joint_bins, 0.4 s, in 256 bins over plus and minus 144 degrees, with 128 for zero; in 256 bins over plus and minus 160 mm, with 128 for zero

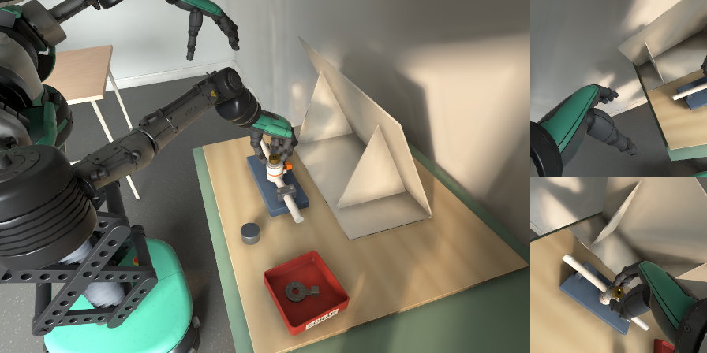R joints 126 75 -119 118 67 -60 52, 516 -296 96, -2 -2 -100, 100 -4 -2, 26, tips 15 28 123, 24 67 125, 6 70 125, -10 43 56, -22 42 51. L joints 114 18 -79 98 71 -97 77, 495 -41 261, 0 0 -100, -100 0 0, 96, tips 15 12 123, 21 -106 124, 4 -106 125, -13 -107 122, -28 -104 102. Torso joints 222. Camera 268 -786 533, 31 67 -67, 89 -46 -5

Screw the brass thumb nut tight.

125 128 130 117 160 134 72 67 128 128 128 128 128 128 128 128 128 128 128 128 128 128 128 128 128 128 128 128 128 128 255 128 128 128 128 128 128 128 128 128 128 128 128 128 128 128 128
